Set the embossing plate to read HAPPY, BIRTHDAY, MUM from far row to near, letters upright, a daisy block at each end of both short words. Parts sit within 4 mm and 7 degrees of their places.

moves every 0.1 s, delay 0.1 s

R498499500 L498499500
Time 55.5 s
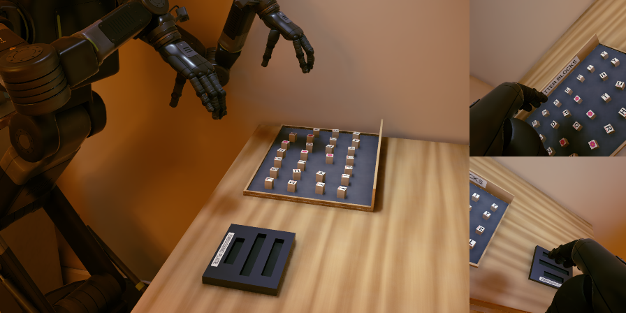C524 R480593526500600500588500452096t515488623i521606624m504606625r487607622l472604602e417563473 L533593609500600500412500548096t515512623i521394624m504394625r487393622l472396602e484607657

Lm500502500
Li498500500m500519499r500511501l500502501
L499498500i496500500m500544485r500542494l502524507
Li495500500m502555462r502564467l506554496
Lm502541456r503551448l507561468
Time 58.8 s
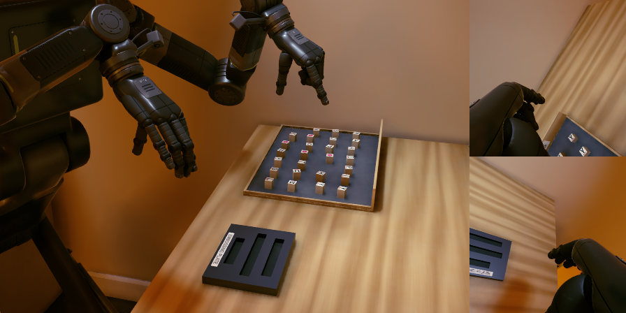C524 R470593461500600500581500441096t515488623i521606624m504606625r487607622l472604602e400563416 L536589534512599507427504569072t515512623i516395624m506456574r490460566l479461560e496598596

L506495500508511492500e506464531
L506499506508510494500e503462535
L508503513508509496500e498461538
L509509521508507497500e493459540
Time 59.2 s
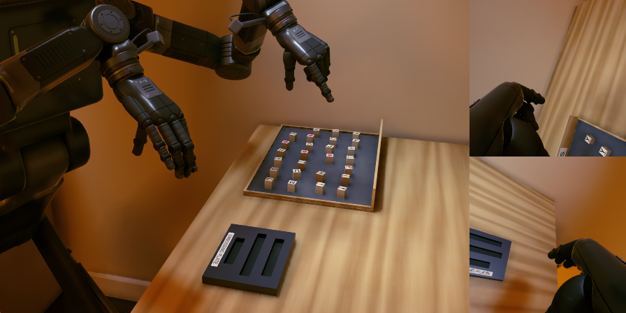C524 R470593461500600500580500441096t515488623i521606624m504606625r487607622l472604602e400563416 L539587534524596516438502579072t515512623i516394624m506456574r490460566l479461560e499585608

L510512529507505499500e487459543
L509515538506503502500e482461543
L509518546504500504500e476464543
L507520553502496505500e470467544
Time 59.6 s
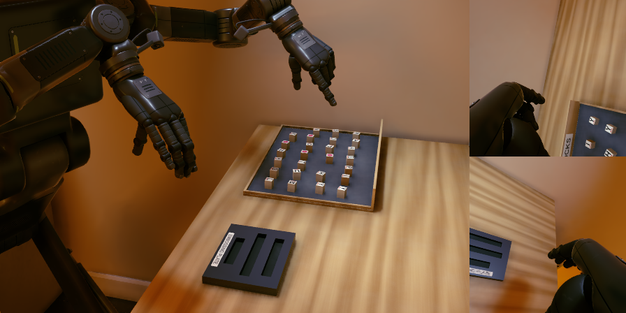C524 R470593461500600500580500441096t515488623i521606624m504606625r487607622l472604602e400563416 L544592545527593524445494583072t515512623i516394624m506456574r490460566l479461560e495569623

L504521558499493506500e466472541
L501521561497492506500
Re500501500 L498521560494490506500e460482535
L495521559493488506500e459485532
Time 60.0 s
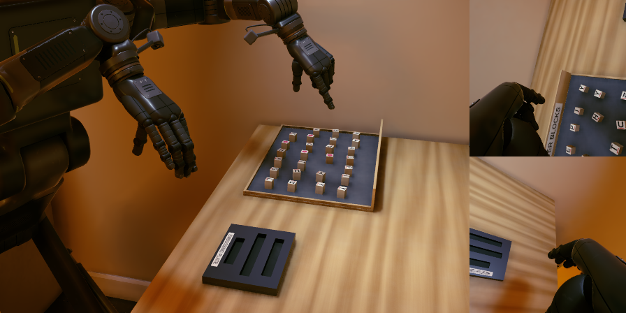C524 R470593461500600500580500441096t515488623i521606624m504606625r487607622l472604602e400563416 L546600566517595526439490579072t515512623i516394624m506456574r490460566l479461560e482558639

L491521557491487506500e457491529
L489521553490487505500e458496525
L487520547490487504500e460500521
L487519541490488504500e464502517
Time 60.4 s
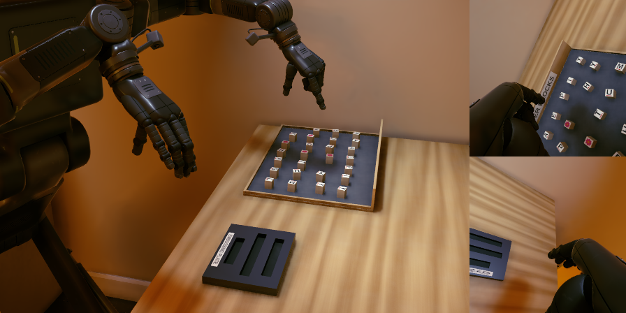C524 R470593461500600500580500441096t515488623i521606624m504606625r487607622l472604602e400563416 L543609588507598517428493569072t515512623i516394624m506456574r490460566l479461560e466554650

L487517534491489503500e469503513
L489514527492491502500e474504510
L491511520494492501500e480504507
L493508514496494501500
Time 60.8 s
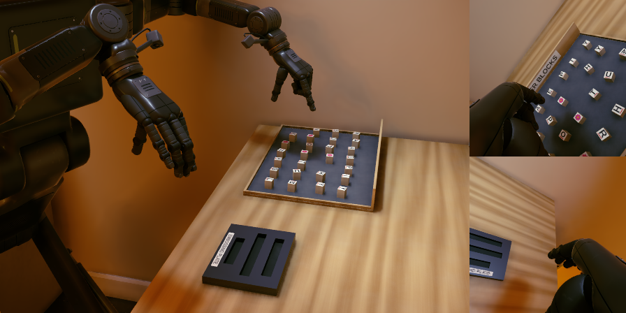C524 R470593461500600500581500441096t515488623i521606624m504606625r487607622l472604602e400563416 L538616602501600505419498558072t515512623i516394624m506456574r490460566l479461560e454555656

L495504507498497501500
L498501502
hold
hold
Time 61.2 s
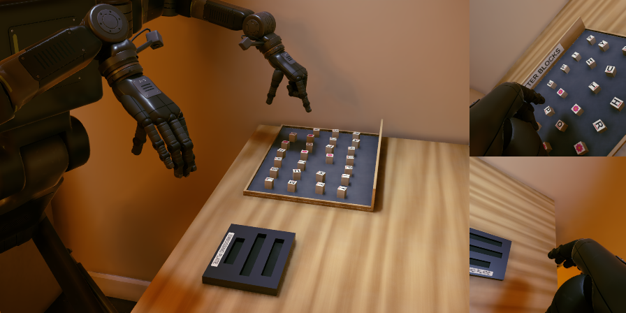C524 R470593461500600500580500441096t515488623i521606624m504606625r487607622l472604602e400563416 L536619606500600501416500554072t515512623i516394624m506456574r490460566l479461560e450556657

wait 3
L500498498
L500497498
hold
hold
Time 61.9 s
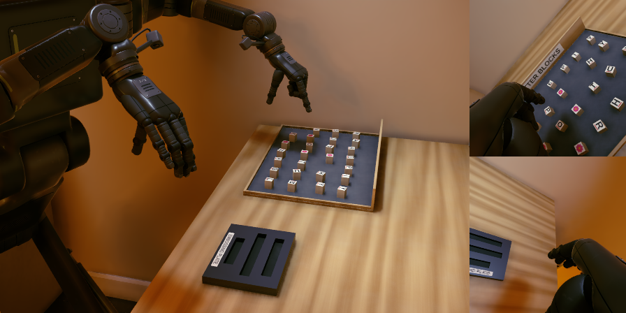C524 R470593461500600500580500441096t515488623i521606624m504606625r487607622l472604602e400563416 L536618606500600501416499554072t515512623i516394624m506456574r490460566l479461560e450556657

hold
R494499493 L499501499t500497501i500503501
R487499486 L499503500t500491502i500508502
R479499476 L498506500t500489501i500511501
R472500470 L498508500t500489500i500512500
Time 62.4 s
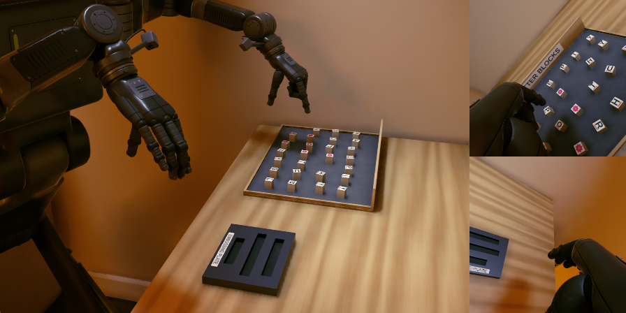C524 R467593458500600500580500441096t515488623i521606624m504606625r487607622l472604602e397563415 L536619606500600501416499554063t515507625i516400625m506456574r490460566l479461560e450556657

R466500463 L498510501t500490500i500511500
R463500459 L499511501t500489500i500512500
R462499457 L499512502500499500500t500487500i500513500
R462499458 L498513501t500489500i500512500
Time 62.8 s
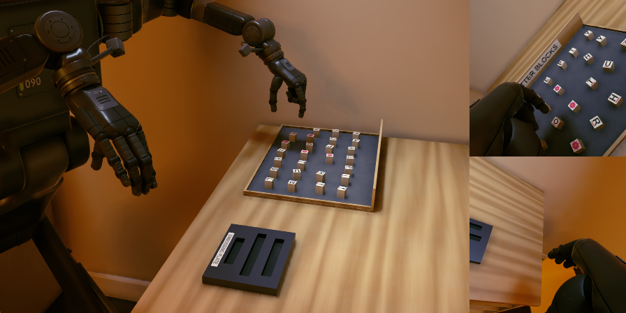C524 R454593444500600500580500441096t515488623i521606624m504606625r487607622l472604602e378563408 L535624606500600501416499554042t515493625i516416625m506456574r490460566l479461560e450555657

R463499460 L498513502t500490500i500505500
R466500464 L499512501t500493500i500505500
R473500470 L499512501t500495499i500508499m500500499r500500499l500500499
R481500477 L499512501t500501500i500502500m501500500l500500499
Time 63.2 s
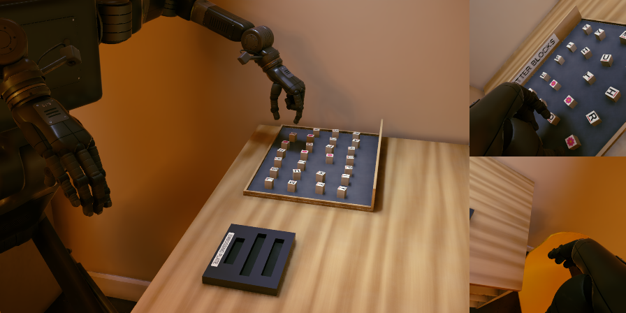C524 R440592429500600500580500441096t515488623i521606624m504606625r487607622l472604602e355562407 L535629607500600500415499553026t515481625i516425625m506456574r490460566l479461560e451555657

R490500487 L499512502t500498500i500503500m501500500e500504500
L499513502t500499500i499498500m500500501l500500501
L500513501499500500500l500500501
L500512501
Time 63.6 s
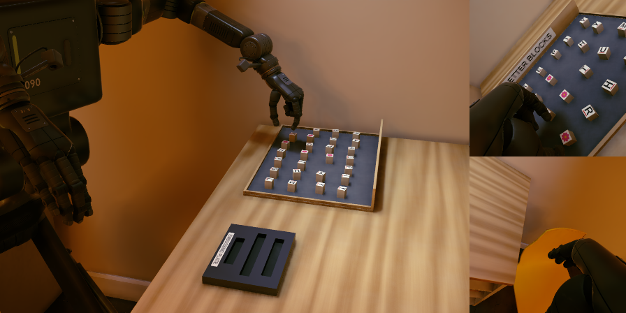C524 R436593425500600500581500441096t515488623i521606624m504606625r487607622l472604602e346562408 L534634608500600500415500553022t515480624i515428625m507456574r490460566l479461559e452556656

L499510501
L499509500
L499506499
L500504500
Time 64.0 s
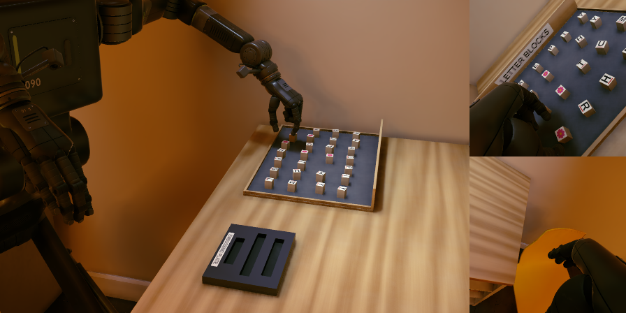C524 R436592425500600500581500441096t515488623i521606624m504606625r487607622l472604602e346562408 L534638609500600500415500553023t515479624i515427625m506456575r490460566l479461560e453556656

L500502500
hold
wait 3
R500500498
R500500497
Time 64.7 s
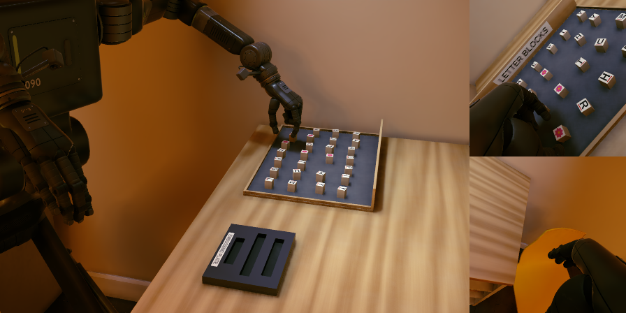C524 R436592425500600500580500441096t515488623i521606624m504606625r487607622l472604602e346562408 L534639609500600500415500553023t515479624i515427625m506456575r490460566l479461560e453556656

hold
hold
hold
L502509499t500496500i500504500
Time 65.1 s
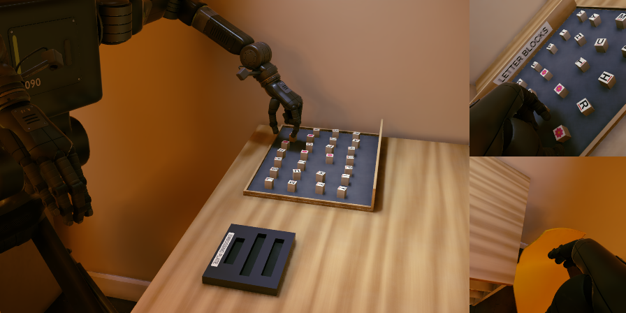C524 R436592425500600500581500441096t515488623i521606624m504606625r487607622l472604602e346562408 L534639609500600500415500553023t515479624i515427625m506456575r490460566l479461560e453556656

L503518498
L503520498500499500500t500496500
L502515499t500496500i500504500
L500508500i500504500
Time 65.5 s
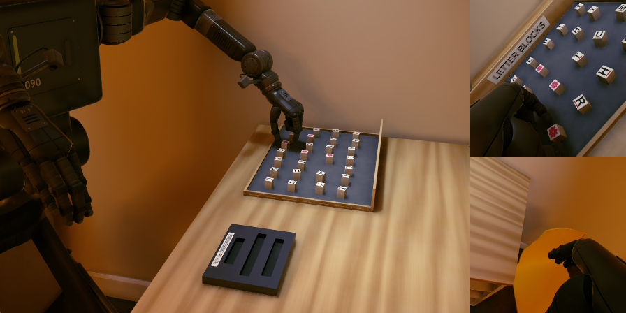C524 R436593425500600500580500441096t515488623i521606624m504606625r487607622l472604602e346562408 L535645609500600499415500553017t516475624i515430625m506456574r490460566l479461560e457557655

L500503499t500497500i500504500
Lt499496500i500504500
Li500504500
Lt499496500i500504500
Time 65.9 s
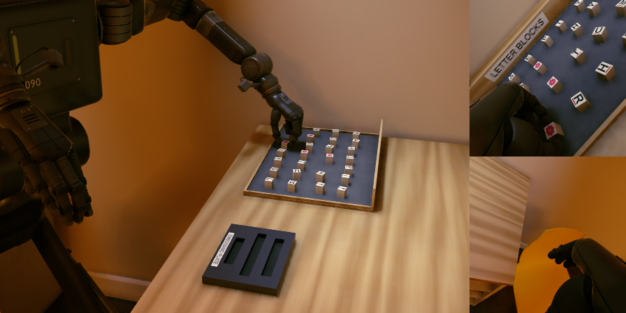C524 R436592425500600500580500441096t515488623i521606624m504606625r487607622l472604602e346562408 L535647609500600499415500552010t515471624i515435625m506456574r490460566l479461560e458557654

Lt500496500i500504500
Lt500496500i500504500
L500498499t501500500i500501500
L500495499t501495498i501506498m500500499l500500499
